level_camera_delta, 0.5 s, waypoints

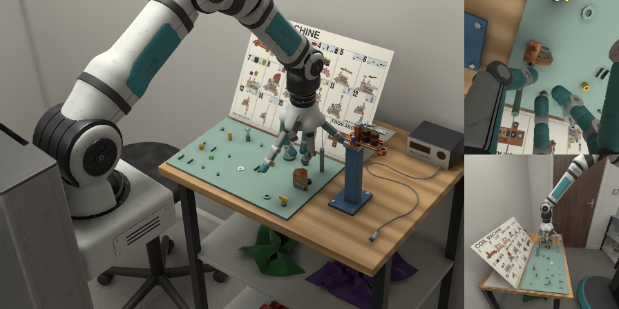R 96 1073 1452, -3 100 0, -33 -2 94, 24, tips 0 -20 147, 110 -36 132, 12 16 147, -12 16 147, -113 -36 129. Base. Camera 1162, -4 59 81, 100 6 0

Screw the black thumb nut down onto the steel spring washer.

R516558498500499498501t500500500i503499497m500500500r500500500l500500500 B500501500
